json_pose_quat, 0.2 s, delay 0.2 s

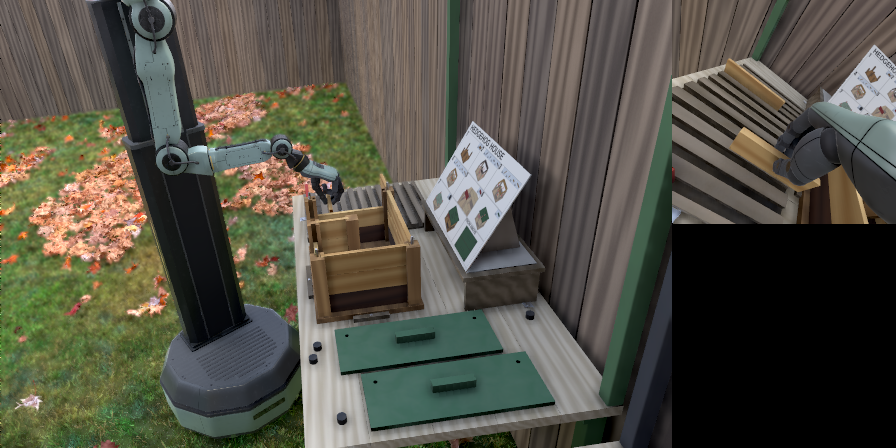R 256 396 96, 4 6 -100, 52 85 7, 6, tips 19 43 149, 30 68 150, 8 68 150, -13 50 72. Base. Camera 1602 -486 897, -72 48 -49, 60 80 -9
{"arm": {"position": [0.256, 0.396, 0.096], "rotation": [0.009, 0.269, 0.963, 0.033], "gripper": 0.006, "thumb": [0.019, 0.043, 0.149], "index": [0.030, 0.068, 0.150], "middle": [0.008, 0.068, 0.150], "ring": [-0.013, 0.050, 0.072]}, "base": [0.000, 0.000, 0.000]}

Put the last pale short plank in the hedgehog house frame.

{"arm": {"position": [0.291, 0.366, 0.182], "rotation": [0.011, 0.268, 0.963, 0.031], "gripper": 0.000, "thumb": [0.023, 0.073, 0.136], "index": [0.027, 0.052, 0.144], "middle": [0.007, 0.055, 0.144], "ring": [-0.013, 0.051, 0.068]}}
